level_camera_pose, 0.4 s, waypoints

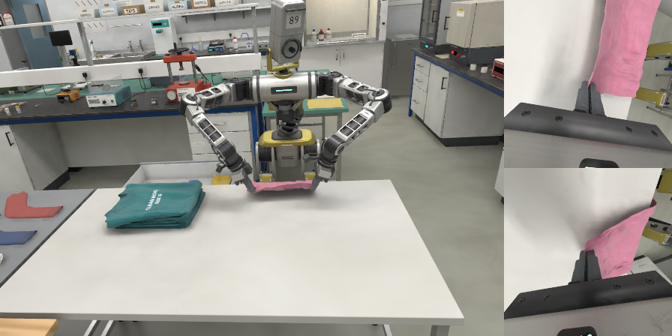R -62 715 1330, 39 91 13, 9 -17 98, 2. L 189 715 1306, -36 91 19, 10 -17 98, 2. Base. Camera 1571, -4 42 91, 100 8 0
R485679583539591513509483598002 L547679577464591519510483598002 B500500500

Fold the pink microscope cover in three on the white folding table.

R483685568538592504509492599000 L546685562463592511509492599000
